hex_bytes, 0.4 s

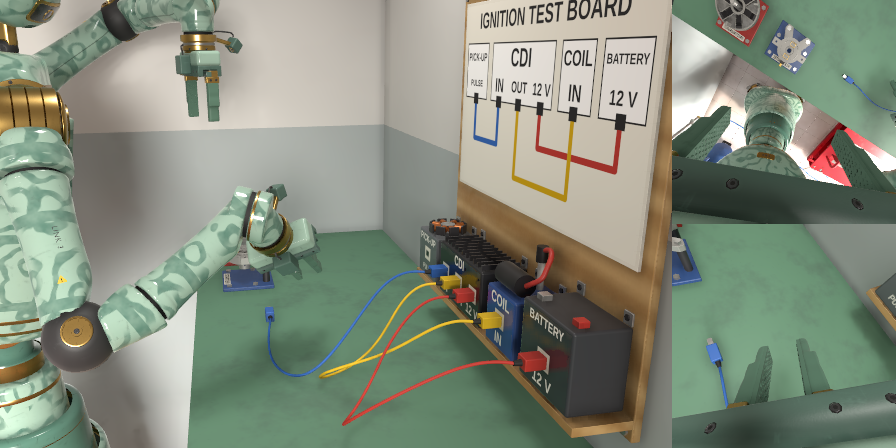R -55 370 1047, 37 65 66, 91 -39 -12, 28. L -269 114 1271, 0 100 0, 51 0 -86, 110. Base. Camera 1291, 0 26 96, 100 1 0

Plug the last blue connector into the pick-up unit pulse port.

791636835B6C8A9806BEF800800800800800800000800800800
